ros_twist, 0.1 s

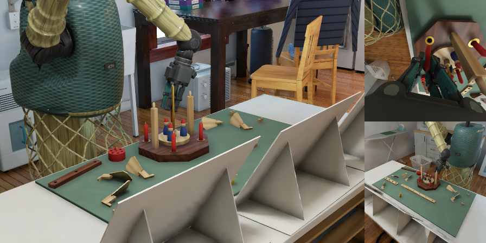R 585 -77 135, -12 -34 -93, 94 -33 0, 13. Base. Camera 1743 -1376 702, -61 72 -34, 77 64 -2

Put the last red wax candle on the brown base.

twist: {linear: {x: -0.002, y: -0.008, z: -0.060}, angular: {x: 0.01, y: 0.03, z: 0.00}}
gripper: {position: 0.000}
cmd_vel: {linear: {x: 0.000, y: 0.000}, angular: {z: 0.00}}
